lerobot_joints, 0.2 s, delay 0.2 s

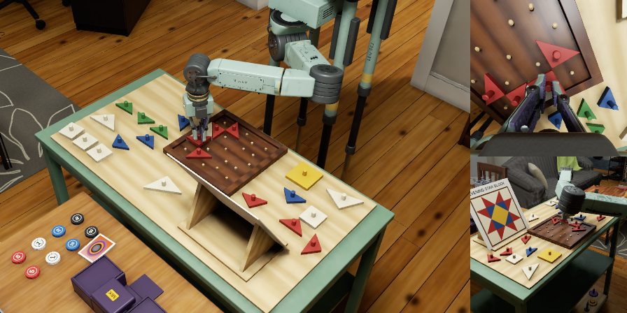R joints -61 103 82 119 75 90 61, 641 -5 888, 0 0 -100, 86 -51 0, 10. Torso joints 619. Base. Camera 1541 945 2038, -54 -48 -69, -68 73 3
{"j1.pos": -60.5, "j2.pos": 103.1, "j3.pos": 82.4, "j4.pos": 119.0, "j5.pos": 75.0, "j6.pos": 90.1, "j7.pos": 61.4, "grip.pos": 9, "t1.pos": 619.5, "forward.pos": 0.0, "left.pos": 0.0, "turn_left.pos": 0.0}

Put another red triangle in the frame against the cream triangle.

{"j1.pos": -60.5, "j2.pos": 102.4, "j3.pos": 83.6, "j4.pos": 119.4, "j5.pos": 76.2, "j6.pos": 89.4, "j7.pos": 61.1, "grip.pos": 6, "t1.pos": 619.5, "forward.pos": -0.1, "left.pos": 0.0, "turn_left.pos": 0.0}
